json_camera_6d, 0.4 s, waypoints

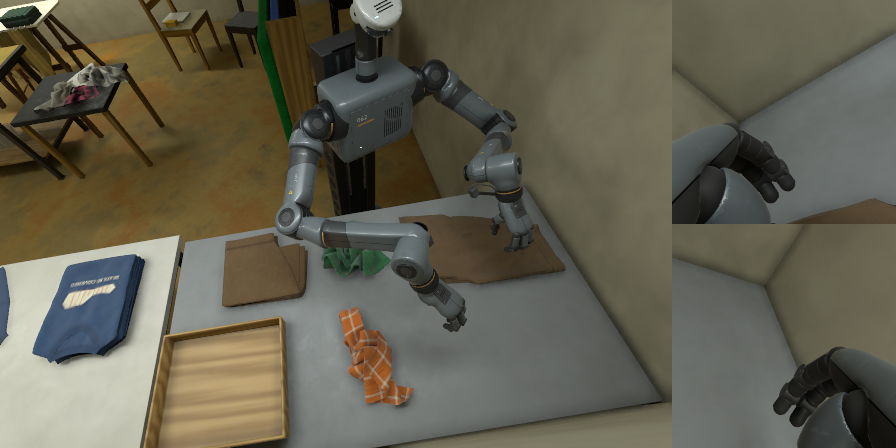R 270 218 787, 9 55 83, 80 46 -39, 44, tips 17 16 123, 26 77 124, 6 77 124, -15 77 121. L 487 44 894, 11 55 83, -42 -73 54, 44, tips 17 -16 124, 26 -77 125, 6 -77 125, -15 -77 121. Base. Camera 999, -10 -56 -82
{"right": {"position": [0.270, 0.218, 0.787], "rotation": [0.592, -0.701, 0.398, 0.801, 0.457, -0.387], "gripper": 0.044, "thumb": [0.017, 0.016, 0.123], "index": [0.026, 0.077, 0.124], "middle": [0.006, 0.077, 0.124], "ring": [-0.015, 0.077, 0.121]}, "left": {"position": [0.487, 0.044, 0.894], "rotation": [-0.899, 0.411, -0.153, -0.425, -0.729, 0.537], "gripper": 0.044, "thumb": [0.017, -0.016, 0.124], "index": [0.026, -0.077, 0.125], "middle": [0.006, -0.077, 0.125], "ring": [-0.015, -0.077, 0.121]}, "base": [0.000, 0.000, 0.000]}

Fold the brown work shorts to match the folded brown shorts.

{"right": {"position": [0.271, 0.216, 0.787], "rotation": [0.591, -0.699, 0.402, 0.802, 0.454, -0.389], "gripper": 0.044, "thumb": [0.017, 0.016, 0.123], "index": [0.026, 0.077, 0.124], "middle": [0.006, 0.078, 0.125], "ring": [-0.015, 0.078, 0.120]}, "left": {"position": [0.487, 0.043, 0.894], "rotation": [-0.896, 0.417, -0.155, -0.431, -0.727, 0.534], "gripper": 0.045, "thumb": [0.017, -0.016, 0.124], "index": [0.026, -0.077, 0.125], "middle": [0.006, -0.077, 0.125], "ring": [-0.015, -0.077, 0.121]}, "base": [0.000, 0.000, 0.236]}
